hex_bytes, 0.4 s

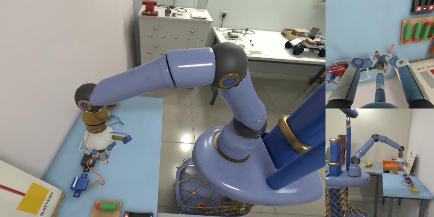R -178 519 248, -4 99 -16, -61 -16 -77, 0, tips 0 -6 145, 6 5 145, -7 6 146. Base. Camera 635, 4 72 69, 100 -6 0

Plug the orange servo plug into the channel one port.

6CB8767DE7DF894468FFF800800800800800800800800800800800800
